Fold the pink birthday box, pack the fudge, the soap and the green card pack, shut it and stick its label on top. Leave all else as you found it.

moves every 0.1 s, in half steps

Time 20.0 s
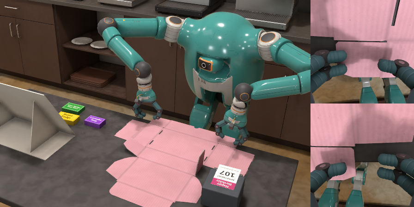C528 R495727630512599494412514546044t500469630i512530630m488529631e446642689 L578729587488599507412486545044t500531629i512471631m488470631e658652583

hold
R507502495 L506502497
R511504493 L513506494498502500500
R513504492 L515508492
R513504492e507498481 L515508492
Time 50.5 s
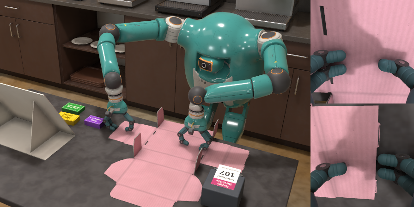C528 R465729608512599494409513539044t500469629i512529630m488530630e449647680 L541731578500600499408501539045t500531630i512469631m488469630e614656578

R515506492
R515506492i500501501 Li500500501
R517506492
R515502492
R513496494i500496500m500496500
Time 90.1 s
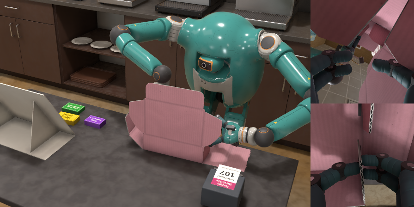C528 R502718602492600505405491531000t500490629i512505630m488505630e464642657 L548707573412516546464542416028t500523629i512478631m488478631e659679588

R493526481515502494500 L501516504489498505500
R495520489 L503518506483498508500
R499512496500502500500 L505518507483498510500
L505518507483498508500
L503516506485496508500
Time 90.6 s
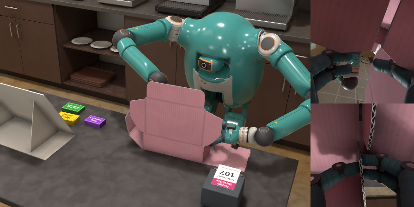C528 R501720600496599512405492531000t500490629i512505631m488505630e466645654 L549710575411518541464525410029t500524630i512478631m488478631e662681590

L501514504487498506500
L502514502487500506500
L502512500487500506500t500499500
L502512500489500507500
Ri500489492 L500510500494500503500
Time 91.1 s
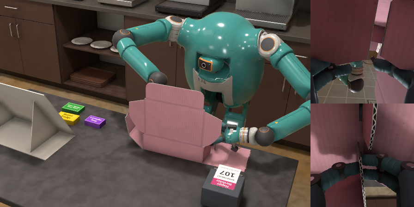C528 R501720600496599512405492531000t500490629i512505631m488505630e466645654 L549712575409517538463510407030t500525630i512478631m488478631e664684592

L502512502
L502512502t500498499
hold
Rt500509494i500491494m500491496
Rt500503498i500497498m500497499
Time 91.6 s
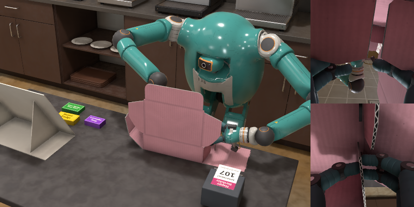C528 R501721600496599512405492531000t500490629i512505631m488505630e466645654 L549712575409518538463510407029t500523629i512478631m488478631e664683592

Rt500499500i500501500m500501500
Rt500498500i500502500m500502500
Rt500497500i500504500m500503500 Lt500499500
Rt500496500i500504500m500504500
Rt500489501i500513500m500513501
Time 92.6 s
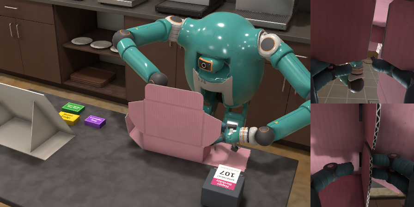C528 R501721600495599511405492532023t500479629i512519631m488520631e466645654 L549712575409518538463510407028t500523630i512478631m488478631e664683592

R500500498502500502500t500497501i500503500m500503500 Li500501500
R497490495505502511500
R495478493507506521500t500497500i500503500m500503500
R495462491508506527500t500494501i500506500m500506500 Li500501500
R493446491508506529500t500497500i500503500m500503500
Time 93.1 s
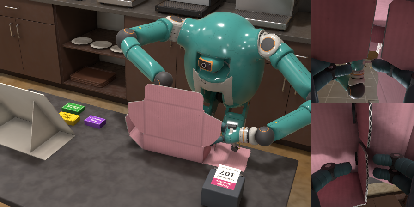C528 R500716599483597516408478534032t500475630i512524631m488524631e471642650 L549712575409518538463510407028t500523630i512478631m488478631e664683592

R493436493505504523500t500492500i500508500m500508500 L500512500500500502500
R495434493497500510500 L498512498502500500500
R494444497483498494500 L498512498502500500500i500501499
R492456501470496480500 L498512500
R492464501466496471500 Li500502499
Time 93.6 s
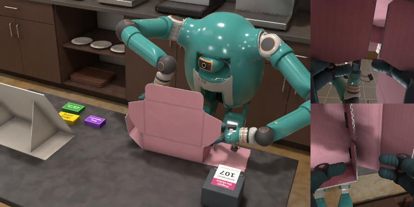C528 R498701598480598506409479537047t500467630i512531631m488531631e468632654 L549712575409518538464511408027t500522629i512478631m488478631e663683592

R490470503464496469500 Lt500501500
R477478505464498467500e433498590
R462484511466502465500
R454490514468504465500 Lt500501500
R449494515468504465500
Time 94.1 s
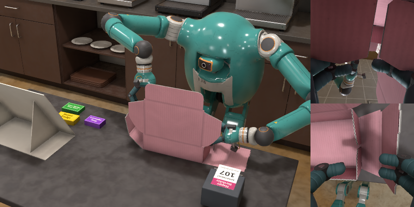C528 R491694600509596474409519537048t500467630i512531631m488532631e451633680 L549712575409518538464511407027t500522629i512478630m488478631e663683592

R449496515466504465500 Lt500501500
R447500517466504465500
R441514520469506463500 Lt500502501
R436530524471508464500
R441534520474508470500 Li500502500
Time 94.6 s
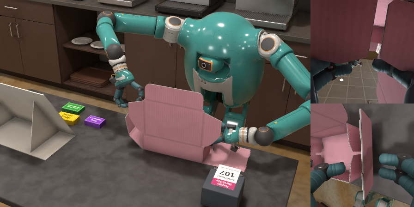C528 R477696604536576446424557530048t500467630i512532631m488532631e443640708 L549712575409518538464511407028t500523630i512478630m488478631e663683592

R453528516481508479500
R475516507489504488500 Lt500501500
R492506501
hold
hold
Li500501500
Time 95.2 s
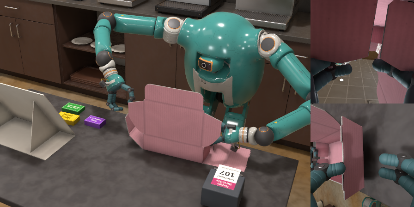C528 R470699606541567438431567527048t500467630i512532631m488532631e443642715 L549712575409518538464510407028t500523630i512478631m488478631e663683592

Re500510500
Re497522504 Le499512504
R500502498e497530506 Le498502502
Re499530508 Lt500501500
Re499532508 Lt500499500
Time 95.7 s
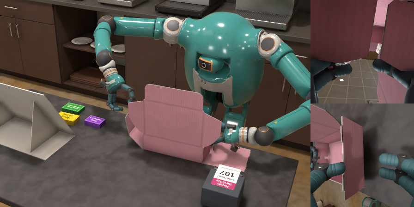C528 R470699606541567438431567526048t500467630i512532631m488532631e442648716 L548712575409518538464510407029t500524629i512478631m488478631e663682592

Re499534506 Lt500499500
Re499538504
Re501540506 Lt500501500
Re502540502
Re504544503
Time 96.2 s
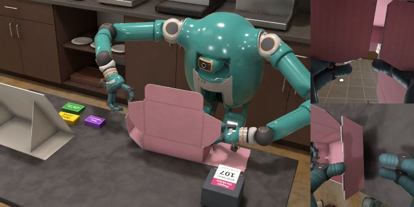C528 R470699606541567438431567526048t500467630i512532631m488532631e443658717 L548712575409518538464510407028t500523629i512478631m488478631e663683591

R500502498500502498500e506550501
Re504534499
R500504498
hold
Lt500501501
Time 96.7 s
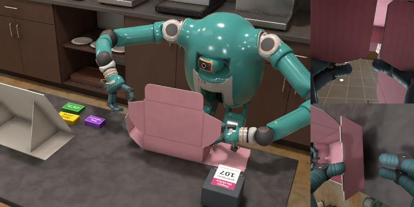C528 R470699606541567438431567527048t500467630i512532631m488532631e443665717 L548712575409518538464510407028t500523629i512478631m488478631e663683591

hold
hold
R502518502497502495500 Li500501499
R507544507492504487500
R518556502486508484500
R529550492482514487500
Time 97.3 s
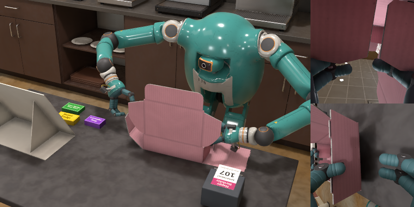C528 R472707607543560432437574525048t500467630i512532631m488532631e445671721 L548712575409518538464510407028t500523630i512478630m488478631e663683591

R540528487485512494500
R545504484492508497500
R543488482
R543486482 Lt500500499i500500501
R543486482500500502500
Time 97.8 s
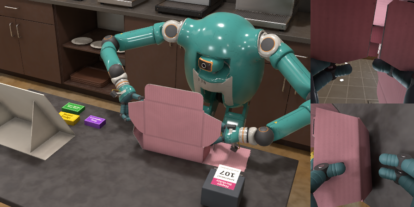C528 R483708603540553425441578523048t500467630i512532631m488532631e445674719 L548712575409518538464510407028t500523630i512478630m488478631e663683591

R543488482502500502500
R545492480503500505500 Li500501500
R545498480503500508500
R545500482505498511500 Lt500500501
R543502482504500513500
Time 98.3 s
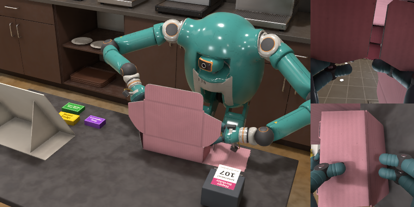C528 R495706598537557427437573525048t500467630i512532631m488532631e446676710 L548712575409518538464510407028t500523629i512478631m488478631e663683591

R541506483508500517500 Lt500501501
R536512485511500526500t500501500i500499500m500499500 Li500502499
R530520486513500536500
R524526489516500543500t500503500i500498499m500497499
R517524492517498541500
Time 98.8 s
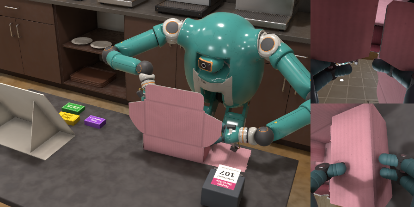C528 R503710595519572433420550532046t500469629i512531631m488533631e449679693 L548712575409518538464510407028t500523630i512479630m488478631e663683591

R513522494515498536500
R508524497515500534500m500496500
R504522499514500532500i500499500
R502520500512500532500
R500522500512500534500t500502499i500496499m500495499
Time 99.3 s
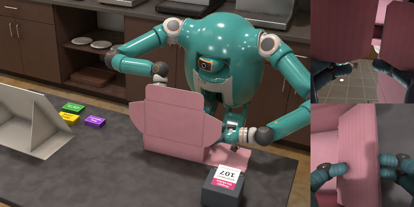C528 R504715595493582443409518536043t500471629i512530630m488531630e454677678 L548712575409518538464510407028t500523630i512479630m488478631e663683591

R500522500510500534500 Li500500501
R498520500506500531500t500503499
R498520502504500531500t500503500i500496500m500496500
R496518501505498535500i500495499
R495516503505498537500t500503500i500495499m500497500e521486463
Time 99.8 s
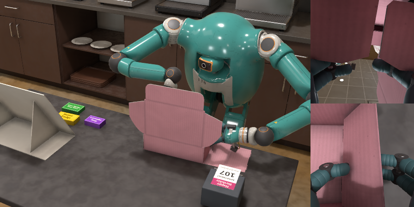C528 R502718595468578447408487537036t500474628i512528630m488527630e460677668 L548712575409518538464510407028t500523630i512478631m488478631e663683591

R494516503505498535500t500503500i500495499m500496499e522472461
R494514503506498533500t500503500i500494499m500495499e519468462
R494512501504496529500t500503500i500493499m500495499e519470464
R494510501499496510500t500504499i500493498m500496499e500466486 Li500500499
R494508501490498486500t500505500i500492498m500496500e478470515 Lt500500499
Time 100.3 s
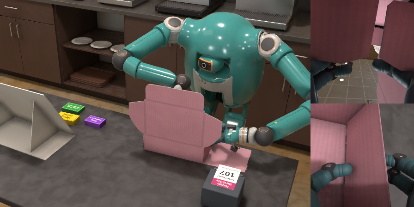C528 R501720595451569447413465534030t500477627i512526630m488521629e464669660 L549712575409518538464510407028t500523630i512478631m488478631e663683591

R492506503486500472500i500491497m500496499e464486540
R492504503485500466500t500506499i500491497m500496499
R492502501485500466500t500508498i500492498m500495499
R492502501484500468500t500509497i500493499m500495499 Li500501500
R494502501489500476500t500510496i500494499m500495499 Lt500501501
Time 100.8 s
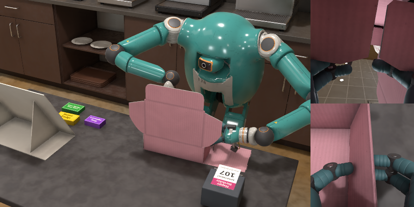C528 R501720596469571437407493537022t500479629i512519628m488518628e455668672 L549712575409518538464510407028t500523629i512478630m488478631e663683591

R496504501495500489500t500510495i500494498m500494498
Rt500511495i500494499m500493498
Rt500512495i500493499m500492498
Rt500512494m500491498 Li500500501
Rt500513493i500492498m500490497
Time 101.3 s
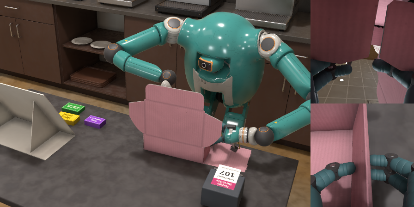C528 R500720596475571434407502537017t500482629i512516629m488516629e453668675 L549712575409518538464510407028t500523629i512478630m488478631e663683591

Rt500514492i500491497m500489496
Rt500515492
hold
R498504498
Li500501500
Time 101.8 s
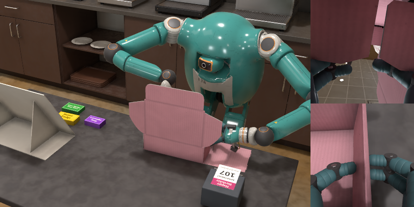C528 R500720596475571434407502537015t500483630i512515629m488515629e453668675 L549712575409518538463510407029t500523629i512478631m488478631e663683591

hold
R498508498500500500500
R498514498
R498520498 L498512502t500500501
R500524498 L494510503
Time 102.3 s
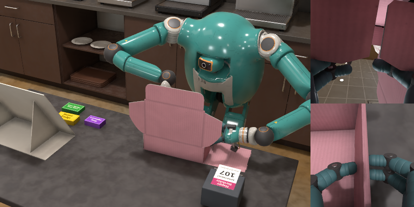C528 R500720596475570433407502537013t500484630i512514629m488514628e453669675 L549712575409518538464510407028t500523630i512478631m488478631e663683591

R500526498 L489510505i500500499
R502528500 L485508504t500499500
R504530501 L485498504
R504532501t500507496m500490496 L489486505t500499499
R504526501 L491476505
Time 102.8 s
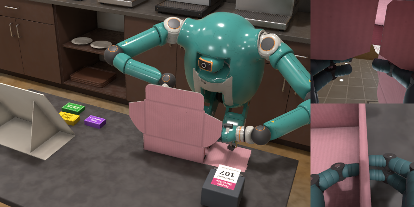C528 R500724595474570433407501537007t500490626i512514629m488514628e454671675 L545711576409518538463511408028t500523630i512478630m488478631e662683591

R504520501 L494470501
Ri500491497m500491497 L496478499i500500501
Lt500501500
hold
hold
hold
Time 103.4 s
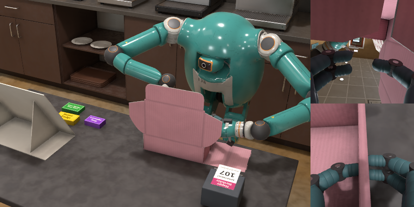C528 R499724595474570434407501538007t500490626i512513629m488513628e454671675 L545706577409517538463511408028t500523629i512478631m488478631e662681590

hold
hold
L501502496
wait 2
L498500498498502500500i500499500
R502512498t500504498i500494497m500493498 L498496500486506498500t500506500i500494500m500494500
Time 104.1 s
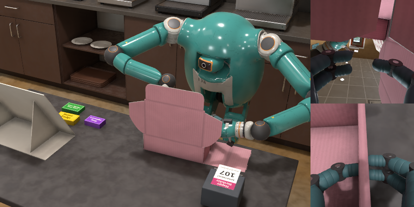C528 R499724595474570434407501537007t500490626i512513629m488513628e454671675 L545706576410518539462509408029t500523629i512478631m488478631e662681590

R502508498t500503499i500495498m500495499 L497490504471510494500
R500508498t500502500i500496499m500496499 L497482506455516492500
R500508498t500501500i500497499 L495478507445522488500
Rm500497499 L495476507441522488500
Rt500501500m500497500 L495478507439522488500
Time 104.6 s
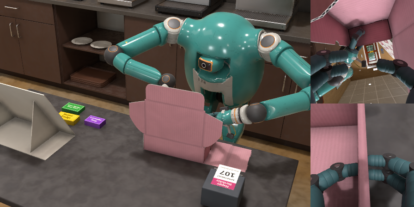C528 R499724595475571434407501537008t500489626i512513629m488513628e454670675 L544701578419544539446472420040t500529629i512472631m488472631e660669585

Rt500501500i500498500m500498500 L495478507439522488500
L493478509441524488500
Rt500501500 L487482508447530491500
Rt500502500i500496500m500496500 L479488503453538492500
L471492502457544490500
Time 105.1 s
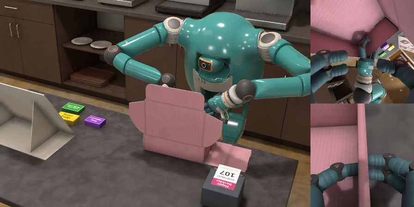C528 R499724595474571434407501537008t500488626i512513629m488513629e454671675 L540697580434569531425446462040t500529629i512472631m488472631e653657581

L466492501459548490500
Ri500497499 L464492501461550489500
L464492501461550489500
L464492501459550490500e422470491
L463494503461550491500
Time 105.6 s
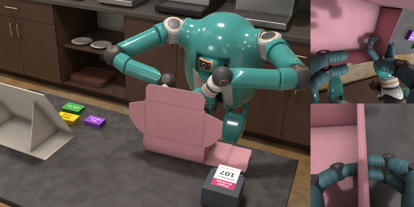C528 R499724595475571434407501537008t500488627i512513629m488513629e454670675 L532695580454584529416449516040t500529629i512472631m488472631e633651577

L461494505463548491500
L454498510467544491500
L437502520480532497500
L417506531494520501500
L406512538502514502500
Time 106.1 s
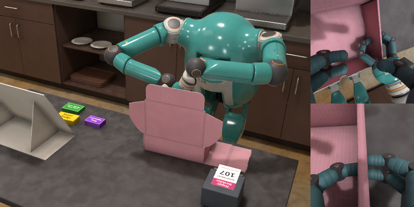C528 R499724595474571434407501537007t500488627i512512629m488512629e454670675 L514695586467592523427460556040t500529629i512472631m488472631e611648579

L402512541505510505500
L400512541507508505500
L404512539505508505500
L429524529503506505500
L457536516
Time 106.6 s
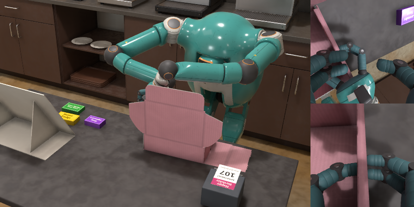C528 R499724595475571434407502537007t500488627i512512629m488512629e454670675 L491700596466589530433455559040t500529629i512472631m488472631e586651589

L481538505502500502500
L494534501
L498522498500500500500
hold
hold
hold
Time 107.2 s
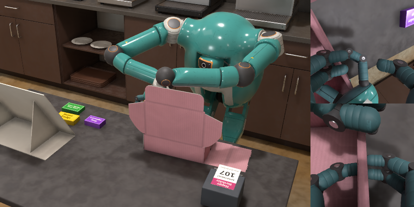C528 R499724595475571434407501537007t500488627i512512629m488512629e454670675 L490706597466589530433455559040t500529629i512472631m488472631e584655590

L502508498
L502516498
L502520498
L502520498
L502522498502500500500
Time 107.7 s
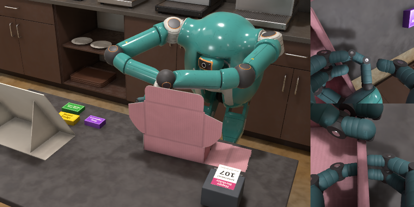C528 R499724595474571434407501537007t500488627i512512629m488512629e454670675 L490708596466589529433455559039t500529629i512474630m488473630e584656590

L502526498
Ri500498500m500497498 L500526498
Rt500503499i500497500m500496498 Li500496502
Li500495503m500496502
Li500494504m500495503
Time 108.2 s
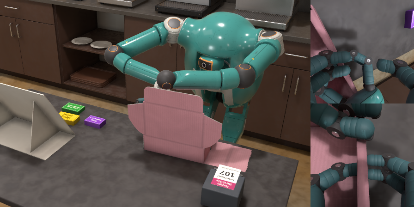C528 R499724595475571434407501537006t500490627i512512630m488512629e454670675 L491709596466590529433456559037t500529629i512476628m488475629e584657590

Li500493504m500494503
L498526500i500492505
L498530500i500492505m500493503
L498534500i500491506m500493504
Rt500502499m500497499 L498536500i500490506m500492504
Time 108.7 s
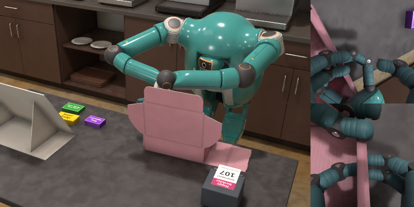C528 R499724596474571434407501537006t500489627i512512630m488512629e454670675 L491709596466590528432456559037t500529629i512476629m488475629e584657590

Rt500501500i500499500m500499500 L498536500
Rt500499500i500501500m500501500 Li500489506m500491504
Rt500498500i500502500m500502500 Li500488506m500491505
Rt500496500i500503500m500503500 Lm500490505
Rt500495500i500504500m500504500 L498536500i500488506m500490505
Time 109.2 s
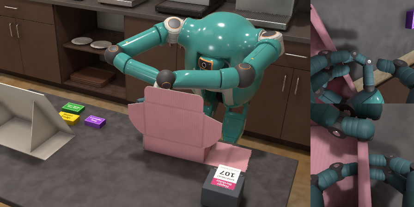C528 R500724596475571434407502537012t500486628i512515630m488515630e454671675 L491709596467590528432457559038t500529629i512474630m488474630e584657590

Rt500486501i500513500m500513500 Li500488506m500490505
Rt500483502i500511500m500510500 Li500488505
Rt500484503m500507501 Li500487505m500490504
Rt500488502 Lm500489504
hold
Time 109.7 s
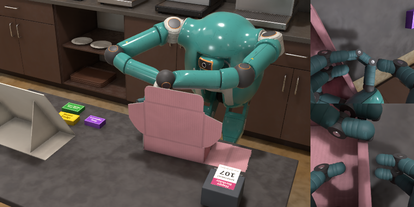C528 R500724596475571434407502537044t500466631i512527630m488526630e454671675 L491709596467590528432457559039t500529629i512474631m488473630e584657590

Rt500497500m500501500 Li500487505
Rt500501499
Rt500504499 Li500487505m500489505
Rt500505499
Rt500505499
Rt500504500
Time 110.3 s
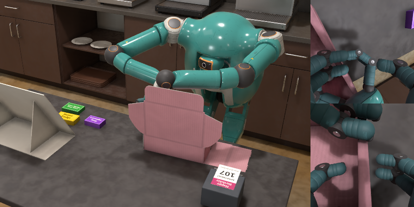C528 R500724596475571434407502537041t500469629i512527631m488526630e454671675 L490709596467590528432457559040t500529629i512473631m488473630e584657590

Rt500504500
Li500487504
Rt500502500 Li500486504m500489505
hold
Rt500501500
Lm500489505
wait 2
L500530498
L500522498
